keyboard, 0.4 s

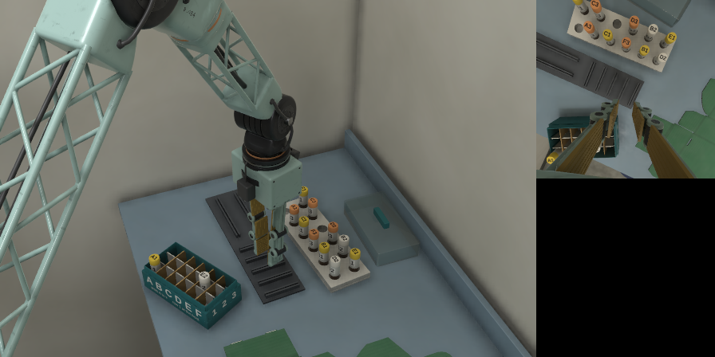R -30 1037 1044, -1 100 -1, 64 0 -77, 32. Base. Camera 1165, -2 63 78, 100 3 0

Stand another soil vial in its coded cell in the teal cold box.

> d87 f3 w21 e7
